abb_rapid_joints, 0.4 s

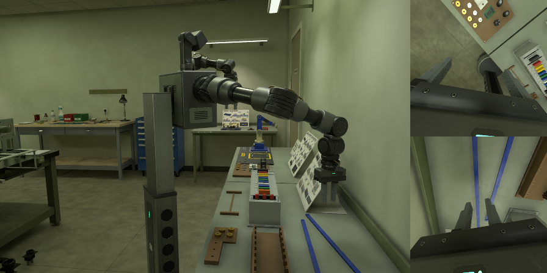R joints 48 80 -70 78 -68 -2 10, 362 -662 176, 0 1 -100, -97 22 0, 29. L joints 132 39 -131 100 -73 29 144, 521 361 477, 0 0 -100, 0 -100 0, 110. Torso joints 920. Base. Camera -575 -1522 605, 43 89 -15, 90 -43 -2
T_ROB_R: MoveAbsJ [48.1,79.9,-69.7,78.5,-68.0,-2.1,9.8], vmax, fine, tool0;
T_ROB_R: g_MoveTo 28.5;
T_ROB_L: MoveAbsJ [132.4,39.5,-131.1,100.4,-73.2,28.9,143.6], vmax, fine, tool0;
T_ROB_L: g_MoveTo 110.0;
Set_torso [920.3];
Set_base [0.0,0.0,0.0];

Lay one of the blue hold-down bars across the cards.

T_ROB_R: MoveAbsJ [41.8,72.9,-71.3,63.9,-59.2,0.4,13.1], vmax, fine, tool0;
T_ROB_L: MoveAbsJ [132.3,39.3,-131.1,100.2,-73.1,28.9,143.5], vmax, fine, tool0;
Set_base [-0.1,0.0,0.0];
